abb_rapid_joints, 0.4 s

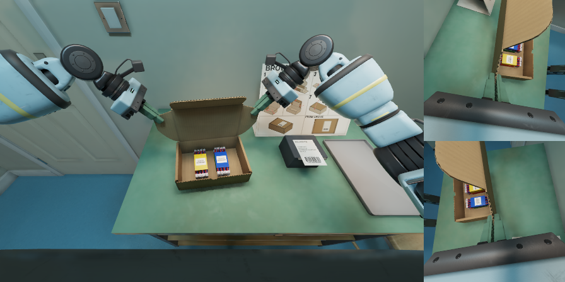R joints 99 32 -53 77 99 -93 -58, 588 -144 194, -8 59 -81, 99 16 2, 2. L joints 114 50 -80 95 113 -70 -44, 548 169 195, 4 -59 -81, -100 -6 -1, 2. Torso joints 402. Base. Head 0 50. Camera 194 0 502, 65 0 -76, 0 -100 0
T_ROB_R: MoveAbsJ [99.0,32.1,-52.5,76.5,98.8,-92.7,-57.6], vmax, fine, tool0;
T_ROB_R: g_MoveTo 2.3;
T_ROB_L: MoveAbsJ [113.9,49.7,-80.4,95.2,112.6,-70.0,-44.0], vmax, fine, tool0;
T_ROB_L: g_MoveTo 2.3;
Set_torso [401.5];
Set_base [0.0,0.0,0.0];
Set_head [0.1,49.7];

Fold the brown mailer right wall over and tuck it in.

T_ROB_R: MoveAbsJ [93.9,41.3,-52.5,96.9,91.1,-79.4,-30.4], vmax, fine, tool0;
T_ROB_R: g_MoveTo 3.1;
T_ROB_L: MoveAbsJ [116.2,56.4,-84.2,112.5,96.3,-58.3,-10.4], vmax, fine, tool0;
T_ROB_L: g_MoveTo 3.2;
Set_base [0.0,0.1,0.0];
